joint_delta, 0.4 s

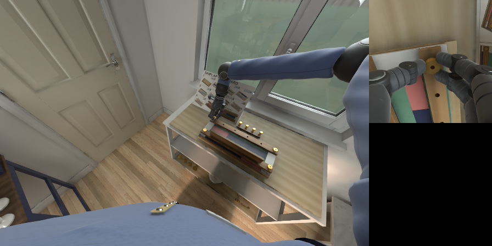R joints 97 21 -115 93 -67 5 -162, 796 -59 839, 0 0 -100, 80 -60 0, 13, tips 0 -18 176, 15 17 177, -15 17 178. Torso joints 703. Base. Camera 133 14 1514, 63 15 -76, 23 -97 0

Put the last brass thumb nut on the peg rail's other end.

R494498498495504497498487t500516494i500487495m500485494
